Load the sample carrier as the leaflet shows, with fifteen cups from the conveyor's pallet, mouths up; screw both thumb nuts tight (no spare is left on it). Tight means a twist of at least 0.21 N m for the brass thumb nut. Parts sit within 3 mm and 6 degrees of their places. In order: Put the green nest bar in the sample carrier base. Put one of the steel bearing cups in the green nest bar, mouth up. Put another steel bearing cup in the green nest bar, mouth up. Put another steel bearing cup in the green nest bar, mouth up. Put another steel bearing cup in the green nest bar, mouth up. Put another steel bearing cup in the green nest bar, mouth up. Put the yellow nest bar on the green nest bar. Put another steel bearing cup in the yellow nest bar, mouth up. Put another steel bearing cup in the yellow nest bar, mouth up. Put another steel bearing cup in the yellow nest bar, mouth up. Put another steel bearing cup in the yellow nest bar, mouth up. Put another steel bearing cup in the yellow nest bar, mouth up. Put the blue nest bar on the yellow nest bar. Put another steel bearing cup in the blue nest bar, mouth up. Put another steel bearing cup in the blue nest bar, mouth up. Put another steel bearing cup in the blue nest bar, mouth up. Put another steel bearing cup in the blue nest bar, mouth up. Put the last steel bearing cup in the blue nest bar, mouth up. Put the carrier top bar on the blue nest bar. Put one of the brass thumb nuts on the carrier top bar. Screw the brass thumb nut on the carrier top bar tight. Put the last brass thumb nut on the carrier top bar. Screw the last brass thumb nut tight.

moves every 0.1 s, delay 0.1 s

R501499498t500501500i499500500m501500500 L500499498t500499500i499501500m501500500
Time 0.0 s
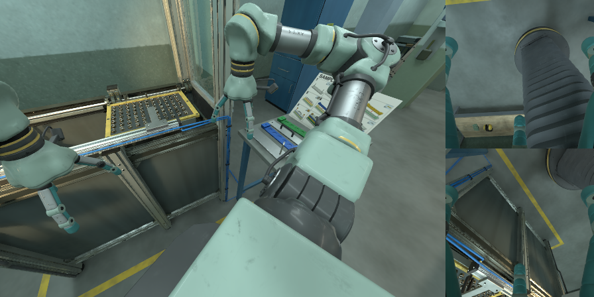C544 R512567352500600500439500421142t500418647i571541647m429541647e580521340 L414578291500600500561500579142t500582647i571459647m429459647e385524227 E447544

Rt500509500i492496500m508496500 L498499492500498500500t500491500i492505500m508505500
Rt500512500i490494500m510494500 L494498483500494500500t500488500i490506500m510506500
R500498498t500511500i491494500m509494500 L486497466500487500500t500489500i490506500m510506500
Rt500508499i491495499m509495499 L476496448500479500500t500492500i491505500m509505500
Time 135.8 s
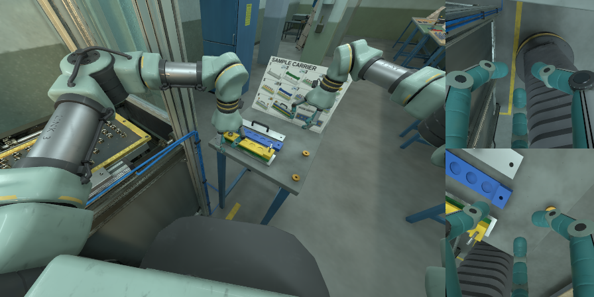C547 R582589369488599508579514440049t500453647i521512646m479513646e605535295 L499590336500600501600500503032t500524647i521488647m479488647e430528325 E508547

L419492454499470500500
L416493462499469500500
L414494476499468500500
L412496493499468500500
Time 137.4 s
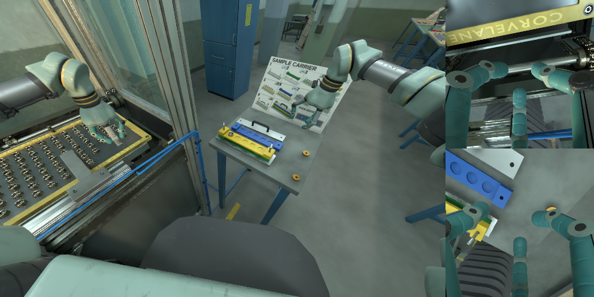C547 R582589370488599508579514440049t500453647i521512646m479513646e606535296 L395594349501600499528500596032t500524647i521488647m479488647e368540284 E508547

L420531520501488501500
L425528510501491502500
L438521500
L456513495
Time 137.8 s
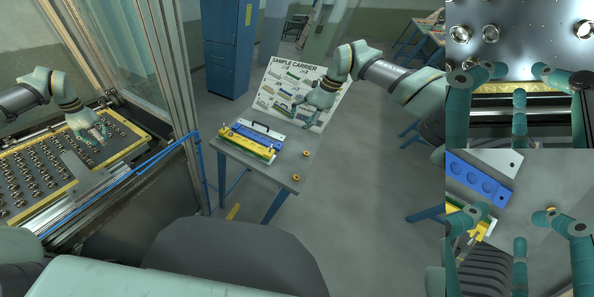C547 R582589370488599508579514440049t500453647i521512646m479513646e606535296 L370605357501600499514501599032t500524647i521488647m479488647e369544286 E508547

L475506494
hold
hold
hold
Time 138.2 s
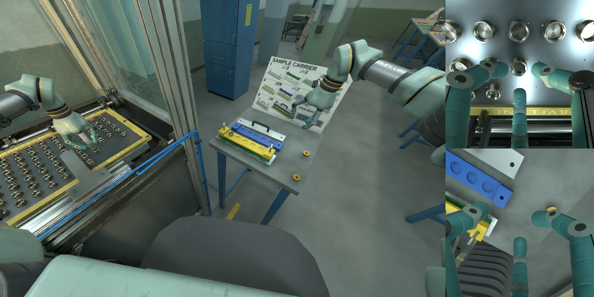C547 R582589370488599508579514440049t500453647i521512646m479513646e606535296 L359609356500600500512500599032t500524647i521488647m479488647e369545286 E508547

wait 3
L502498499
L503498500
L504497500
hold
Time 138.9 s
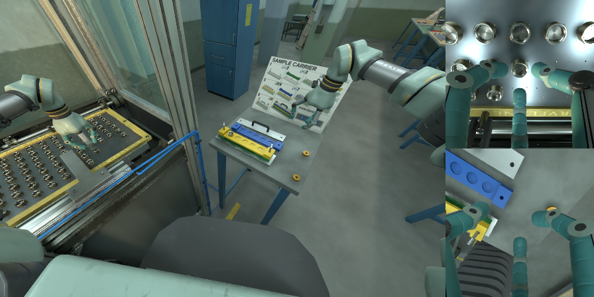C547 R582589370488599508579514440049t500453647i521512646m479513646e606535296 L358609356500600500512500599032t500524647i521488647m479488647e369545286 E508547

hold
hold
L501502497
L501506496
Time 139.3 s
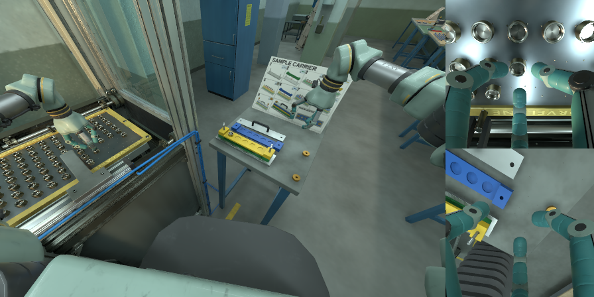C547 R582589370488599508579514440049t500453647i521512646m479513646e606535296 L359609357500600500512500599032t500524647i521488647m479488647e369545286 E508547

L501512496
L502514497500499500500
L501515497
L501512498
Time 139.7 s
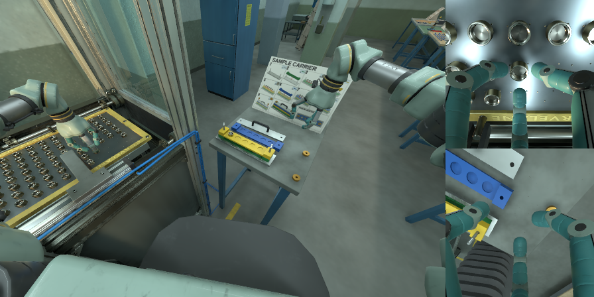C547 R582589370488599508579514440049t500453647i521512646m479513646e606535296 L359613356500600500512500599032t500524647i521488647m479488647e368547286 E508547

L501507498
hold
hold
hold
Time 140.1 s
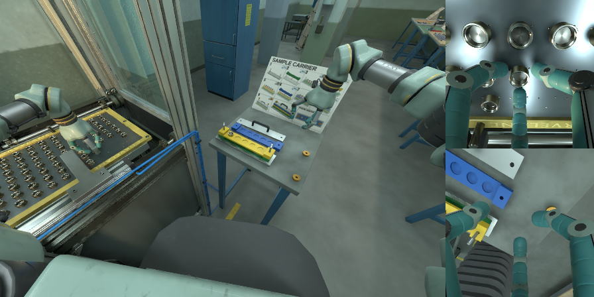C547 R582589370488599508579514440049t500453647i521512646m479513646e606535296 L359616356500600500511500599032t500524647i521488647m479488647e368548286 E508547

Lt500495500i495502500m504502500
Lt500494500i495503500m505503500
Lt500494500i495503500
Lt500495500i496503500m505503500
Lt500496498i495503497m504503498
